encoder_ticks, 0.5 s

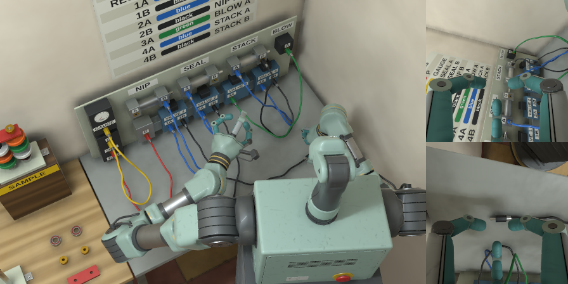R joints 24 9 -24 92 64 -126 -24, 492 -126 46, 13 10 -99, -9 99 9, 42, tips 0 -29 132, 25 14 132, -25 15 132. L joints 10 47 -46 137 132 46 -77, 464 130 315, 90 -43 1, -29 -63 -72, 42, tips 0 29 133, 25 -14 133, -25 -15 132. Torso joints 510. Base. Camera -473 249 1761, 51 -2 -86, -5 -100 -1
2317,2149,1771,3097,2780,620,1776,42,0,-29,132,25,14,132,-25,15,132,2159,2583,1520,3608,3549,2569,1169,42,0,29,133,25,-14,133,-25,-15,132,510,0,0,2048

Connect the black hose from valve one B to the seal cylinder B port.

2317,2148,1774,3089,2771,628,1760,42,0,-29,133,26,15,132,-25,14,133,2159,2583,1520,3608,3548,2569,1169,40,0,26,133,23,-13,133,-23,-13,132,510,0,0,2048
